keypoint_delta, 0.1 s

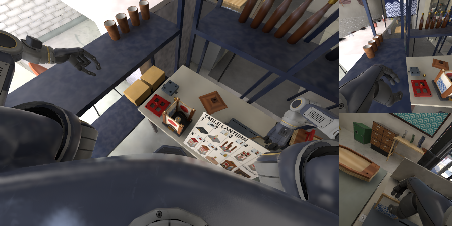R 553 637 85, 13 98 -17, -63 -5 -77, 24, tips 15 27 125, 24 66 125, 6 66 125, -10 40 66, -22 39 59. L -343 404 384, 48 87 -15, -31 0 -95, 24, tips 15 -27 125, 24 -66 125, 6 -67 125, -10 -40 66, -22 -40 59. Base. Head 8 67. Camera 807, 0 92 39, 100 0 0

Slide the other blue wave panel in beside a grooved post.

R499500500504501503498501496t500500500i500500500r500500500l500500500 L500500500501500504498500496t500500500i500500500r500499499l500500500 B500500500
